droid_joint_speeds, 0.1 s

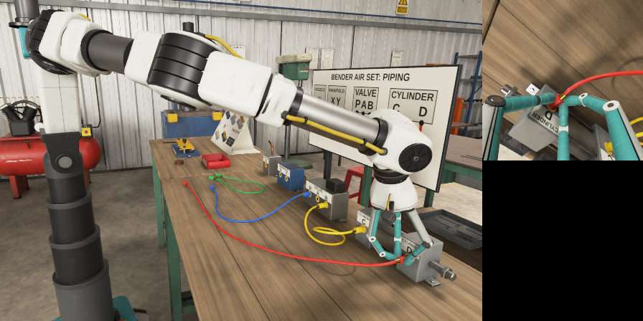R joints 64 73 -86 43 -69 54 56, 548 -725 46, 32 -2 -95, 6 100 0, 5, tips 0 -18 196, 5 4 199, -1 2 199. Torso joints 422. Camera -56 -1014 419, 54 80 -27, 83 -56 0

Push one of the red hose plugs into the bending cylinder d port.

[-0.10, 0.26, 0.01, 0.38, 0.00, -0.11, 0.10, 0.78, 0.000, -0.031, 0.015, 0.035, 0.020, 0.030, -0.036, 0.024, 0.030, 0.000]
